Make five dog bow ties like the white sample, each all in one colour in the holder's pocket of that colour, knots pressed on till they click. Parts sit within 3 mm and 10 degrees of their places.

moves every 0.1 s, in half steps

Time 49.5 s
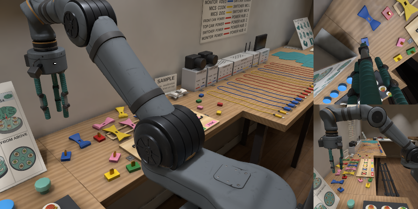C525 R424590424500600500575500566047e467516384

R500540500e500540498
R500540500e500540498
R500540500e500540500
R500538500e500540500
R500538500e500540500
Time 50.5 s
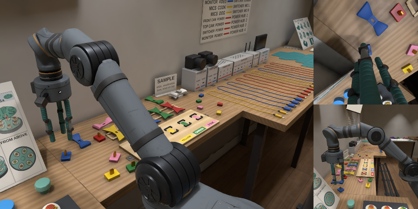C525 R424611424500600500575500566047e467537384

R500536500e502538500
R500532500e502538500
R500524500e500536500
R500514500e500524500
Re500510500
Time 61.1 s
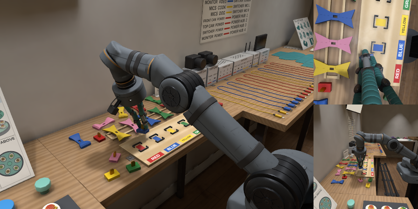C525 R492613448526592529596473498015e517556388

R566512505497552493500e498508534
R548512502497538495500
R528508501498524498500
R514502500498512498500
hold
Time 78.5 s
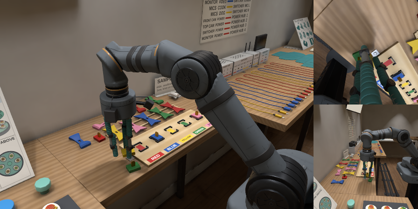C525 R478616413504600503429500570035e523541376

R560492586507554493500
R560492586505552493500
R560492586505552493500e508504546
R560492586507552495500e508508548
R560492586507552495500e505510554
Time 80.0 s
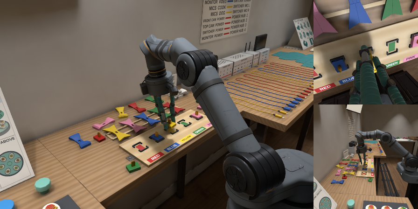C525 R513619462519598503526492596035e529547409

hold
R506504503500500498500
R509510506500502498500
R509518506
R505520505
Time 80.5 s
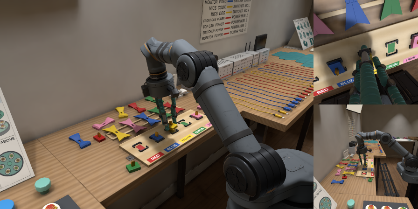C525 R515622463520598502526492596035e529548410

R498514502502500500500
R492508501502500502500
R494506499501500508500e507510497
R498506500497500516500e521502498
R500504500497500520500
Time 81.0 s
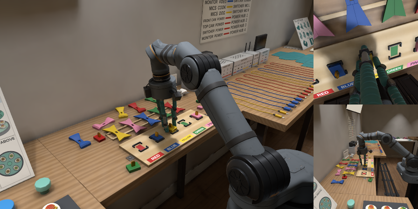C525 R514624463512599502527494596035e531550409

R502504500497500520500
R502504500497500516500
R502502498498500512500
R502502500499500508500
R502500500
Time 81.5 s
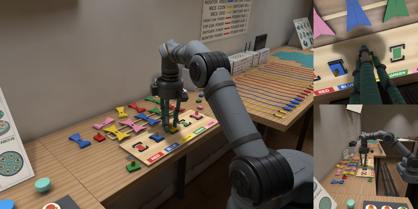C525 R515624463500600500528500596035e537548409

hold
hold
R500500500500500500510
hold
hold
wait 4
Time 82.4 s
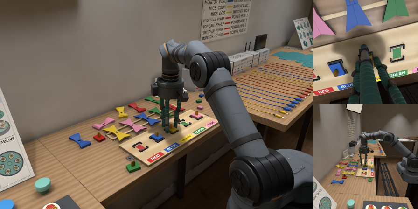C525 R515624463500600500528500596044e537548408

hold
R500498500
R500484500
R498468498
R492454486500494500500
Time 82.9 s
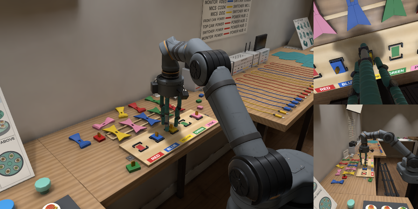C525 R515621463500600500528500596046e537547408

R485446471500486500500
R472462449500470500500e494482464
R461484432500452498500
R453498421500444498500
R450502414498444500500
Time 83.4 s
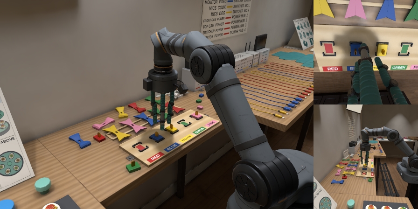C525 R506613449500600501495499600046e536541397

R450502412498444500500
R450502412500444500500
R448502414500444500500
R450502414500444500500e490498452
R453504421498444500500e489502458
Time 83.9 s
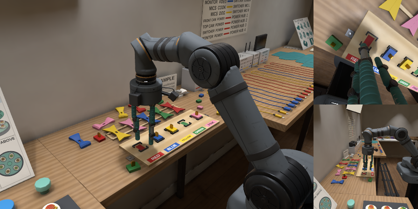C525 R493614425500600501445499584046e534538382

R456508423498446500500e488506463
R458514428500452500500e486498463
R459518430500460500500e487494467
R469516446500470500500e488494476
R479512468500480500500e493498484
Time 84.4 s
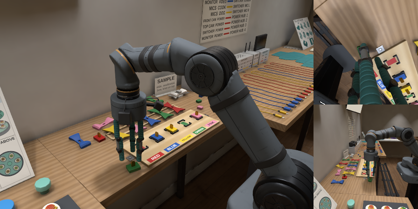C525 R482617407501600501416500554046e530538373

R491506484498490502500e497498495
hold
hold
R500500502500500500500
R500502500
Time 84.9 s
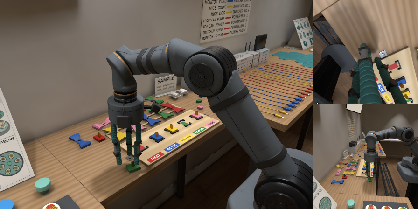C525 R481618405500600500414500551046e530538372

R500512500
R500526500
R498538502498500500500
R498544500496502499500
R500536500
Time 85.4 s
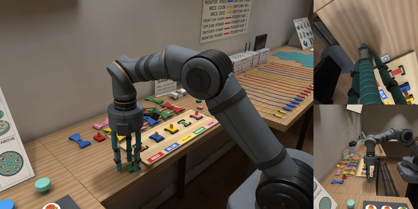C525 R481626405501600498414501551046e528540373

R500522500500500500486e495498505
R498508500
R496506497
hold
hold
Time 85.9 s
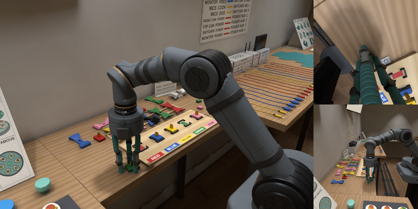C525 R481628406500600500414501551036e528540374

hold
R499506496498500500495
hold
hold
R499488496
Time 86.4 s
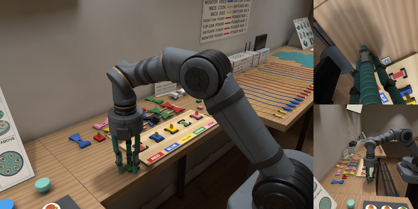C525 R481628405501600500414501551035e528540374

R500470498
R508446512500502500500
R518436525500506500500
R526452539500518498500
R532476550503532494500
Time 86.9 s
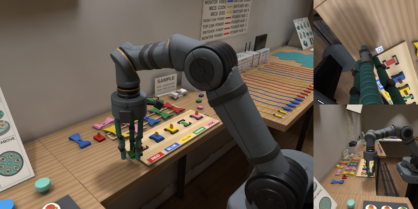C525 R484616410501600499417501556035e530535375

R540490562505538495500
R545494567505538495500
R549496571505536495500
R546496573505536495500
R546496573505536495500e504512537
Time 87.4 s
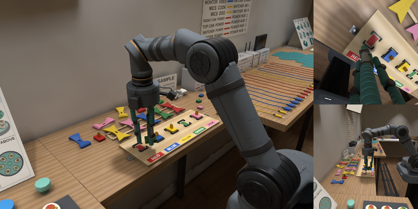C525 R495614428506600503442501581035e532535383

R549496571505538495500
R549496569505538495500
R547496571505536495500
R545496571505536495500
R547494571507536495500
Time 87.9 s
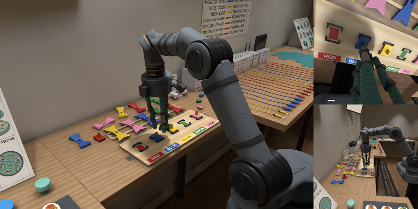C525 R508613447512599503473500596035e533537395

R547494571507536497500
R547496567505536497500
R544502564505536495500
R540510562505536495500e502522549
R542520564505534495500e501530555
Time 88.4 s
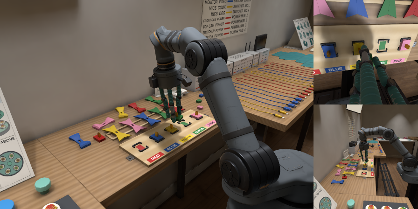C525 R520613465517598503507495600035e534541409

R544526564505530497500e505532556
R536524551504522499500e507524542
R521518530504514499500e504512525
R506508513
R499502504
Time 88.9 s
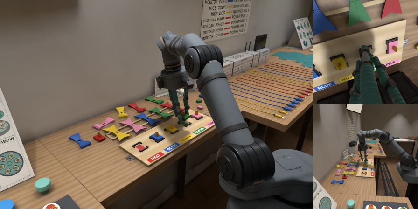C525 R528618476520598503525492596035e535546419

R500500500500500500500
hold
R500502500
R504508503
R509516506
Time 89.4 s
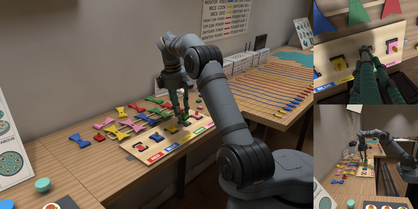C525 R528619476520598503525492596035e535546419

R509522508
R505524505
R498518502
R494510501
R494504501499500508500
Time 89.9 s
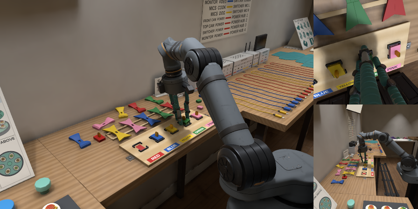C525 R529624477520598503525492596035e535548420

R498504500497500516500
R502504500498500522500
R502504500499500520500
R504504501497500516500
R504502501498500512500
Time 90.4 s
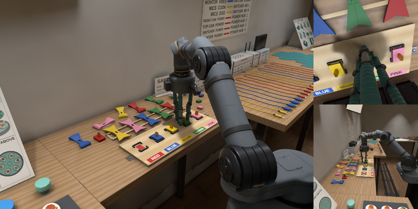C525 R529625477503600501526498597035e541547420

R502502500499500508500
hold
R502500500
hold
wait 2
R500500500500500500510
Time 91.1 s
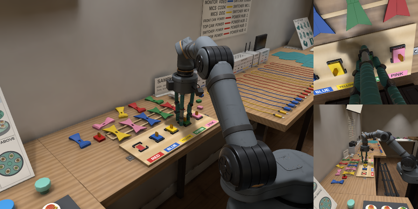C525 R530625477500600500526500597035e543547420

hold
hold
hold
R500490500
R500474500
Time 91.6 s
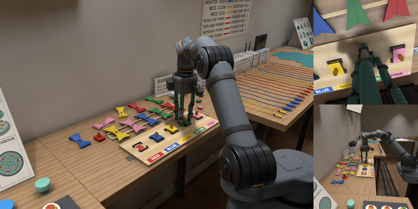C525 R530624477500600500526500597046e543546420

R496450499
R490424496
R469420489500500500474e487476494
R437440479502500502500e473490489
R408470470503498505500e463504481
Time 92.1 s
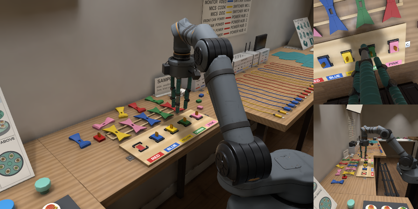C525 R523607475499600501526499596038e540541418

R394498465503498505500e457508476
R392514465503500505500e455514476
R392518467505500505500e453520476
R392516465505498507500
R393514463505498507500
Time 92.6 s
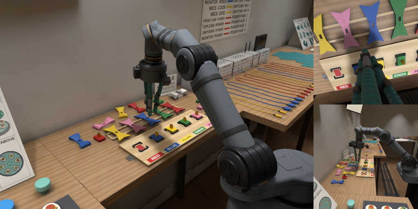C525 R494609466495600505525496597020e527545412

R394516465505500507500
R392518467505500505500
R392516467505498505500
R394516467505498507500e447536489
R398518468505498507500
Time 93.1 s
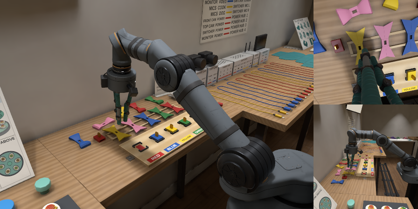C525 R465614457491599509525493597020e513552409

R402518469505498507500
R419516476
R446512485503500505500
R470508495
R488502498
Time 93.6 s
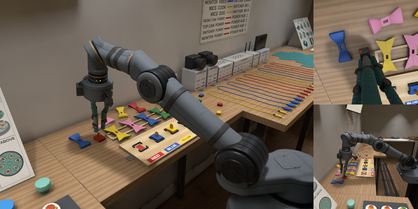C525 R447618450489599512524491597020e502559408

hold
hold
hold
hold
hold
R500500502
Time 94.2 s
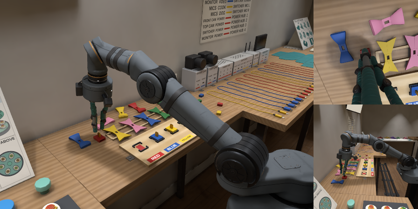C525 R447618451488598512524491597020e502559408

hold
hold
hold
R500510500
R500520500
R500528498
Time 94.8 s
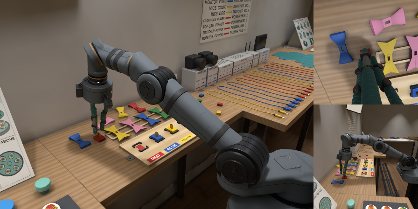C525 R447620451488598512524491597020e502560408

R500528498
R500522500
R502516500498500500487
R500508502
R500502502500500500500
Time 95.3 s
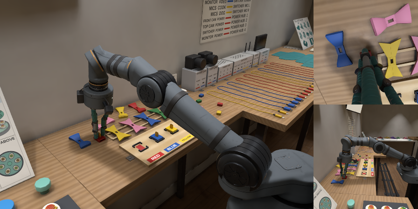C525 R447625451488599511524492597019e502562407

hold
hold
hold
hold
hold
hold
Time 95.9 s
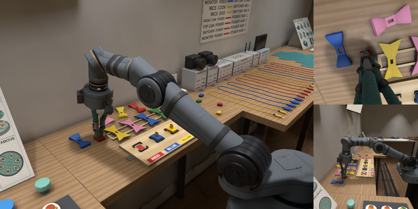C525 R447625451488599512524492597008e502562407

R500486502e497498506
R504468499e499492504
R524456490498500500500e516472493
R548454480494500501500
R574466470489502502500
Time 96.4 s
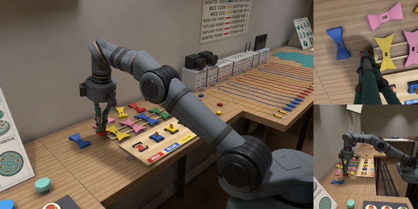C525 R452617449488599510524494597008e506557406

R591484465486502502500
R598494460486502502500
R598498460486502500500
R594502463486502500500e564476472
R585508468486502500500
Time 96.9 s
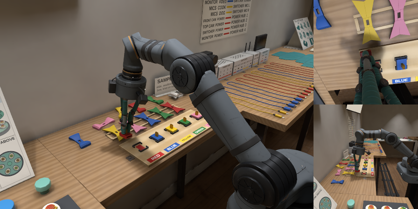C525 R477614439484599498526506596008e526546396

R563510476490500498500
R539508484494500497500
R517506493496500497500
hold
hold
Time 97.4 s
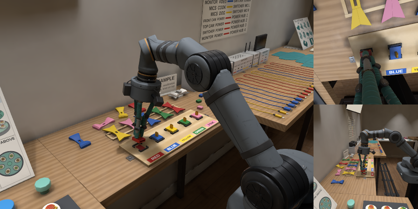C525 R486616435484599493526511596008e533544393

hold
R505504493
R508510489498498498500
R508516489
R505520495
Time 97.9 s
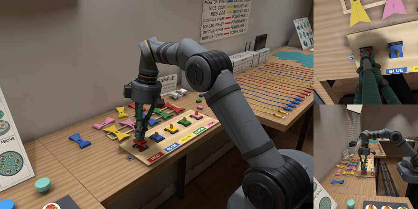C525 R487618434486599492526511596008e533544392

R502516502
R501508508502500500500
R499504506508500499500
R500504498515500496500
R501504496521500498500
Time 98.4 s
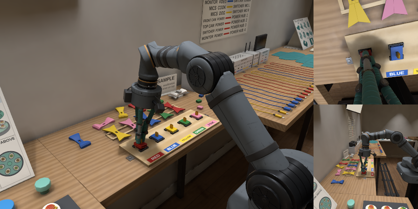C525 R488621434487599497526506596008e534545389

R499506496521500498500e514482456
R501504494519500497500
R499504496513500496500
R501502496506500499500
R500500498
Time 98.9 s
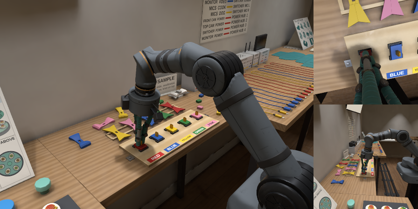C525 R488622433489599512526491596008e536542381

hold
hold
hold
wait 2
R498500498
hold
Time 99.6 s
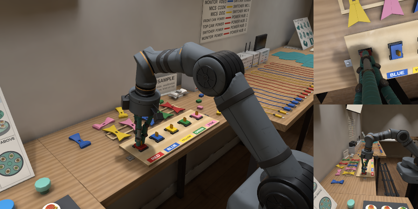C525 R487622432489599512526492596008e536542381

hold
hold
R500500500500500500510
hold
hold
hold
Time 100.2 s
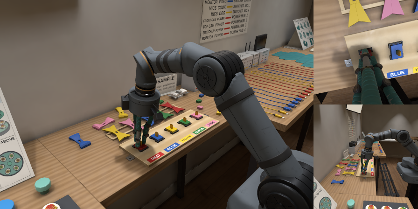C525 R487622432489599512526492596018e536542381

R500492500
R500476502e498482500
R483468517502500502520e488482508
R458476543504500503500
R436490566505500505500
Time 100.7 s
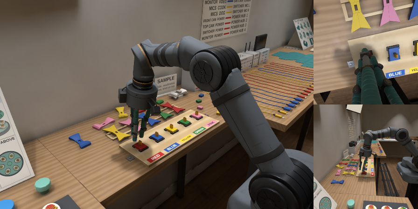C525 R483616436487598513526491596024e533540384

R425500578507502507500
R425504578507502509500
R428508573507500509500
R439510560507500507500
R456508543505500507500
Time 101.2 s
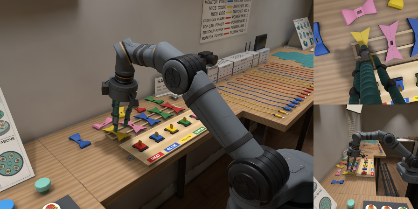C525 R465618456483597518527487595038e519549400

R476504524
R490500510
hold
hold
hold
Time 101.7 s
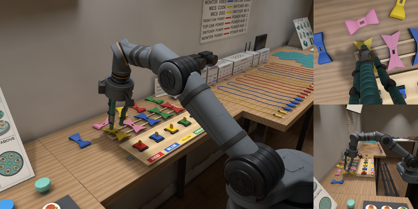C525 R461618459481596519528487595038e517550402

R500510500e500510498
R500520500e503514494
R500528498e501516496
R500528500502502500500
R500522500
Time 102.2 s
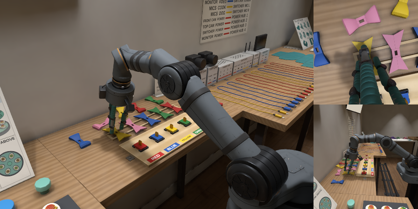C525 R462623459480596520528486595038e517554401

R500516500500500500484
hold
hold
hold
R500500500
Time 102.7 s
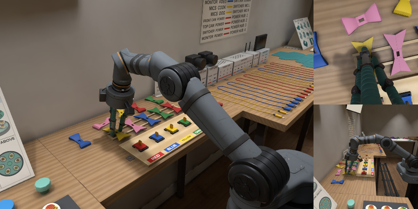C525 R462625459480596520528486595027e517554401

hold
R500500500500500500495
hold
hold
R500486500
R502470500
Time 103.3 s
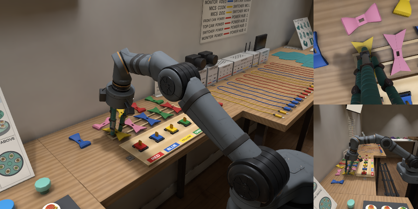C525 R462624459480596520528486595026e517554401

R514450500
R533442500
R563454499
R587476499
R600488499
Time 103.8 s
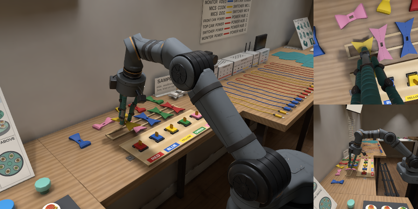C525 R474613459480596520528486595026e526545398

R602492499
R600498499
R600500499e558482480
R594504498
R582508498
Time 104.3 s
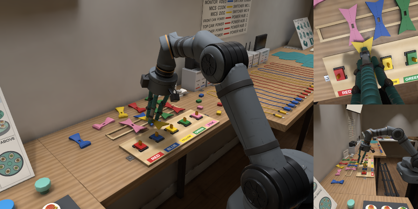C525 R501612458479596520528487595026e543538391

R559510500501500496500
R536508500
R516504499
hold
hold
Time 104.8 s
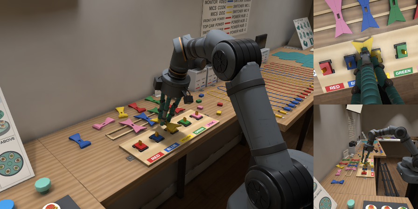C525 R510614458481596520528486595026e548536389

hold
hold
R513500508
R524504514498500500500
R531508518
